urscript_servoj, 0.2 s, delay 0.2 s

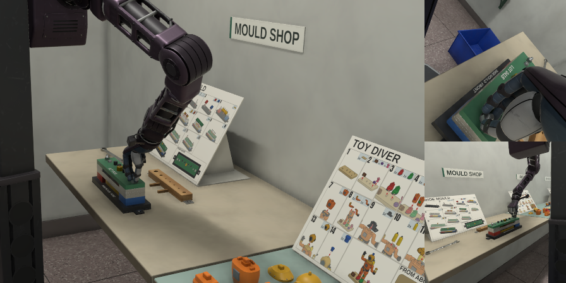R joints 21 66 -87 116 55 -21 -38, 196 -157 88, 0 -1 -100, 6 100 -1, 5, tips 13 28 104, 20 45 105, 5 46 105, -8 34 52, -17 34 47. Torso joints 852. Base. Camera -673 -1326 594, 68 68 -27, 72 -70 4
servoj([0.3606, 1.1473, -1.5256, 2.0191, 0.9686, -0.3632, -0.6641])
rq_move(239)
set_thumb([0.013, 0.028, 0.104])
set_index([0.020, 0.045, 0.105])
set_middle([0.005, 0.046, 0.105])
set_ring([-0.008, 0.034, 0.052])
set_little([-0.017, 0.034, 0.047])
set_torso([0.852])
set_base([0.000, 0.000, 0.0000])

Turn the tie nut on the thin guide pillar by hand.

servoj([-0.3496, 1.0415, -0.8668, 2.1168, -0.0384, -0.4817, 0.5007])
rq_move(255)
set_thumb([0.014, 0.039, 0.101])
set_index([0.019, 0.039, 0.103])
set_middle([0.005, 0.040, 0.102])
set_ring([-0.008, 0.034, 0.049])
set_little([-0.018, 0.034, 0.044])
set_base([0.000, 0.000, 0.0001])
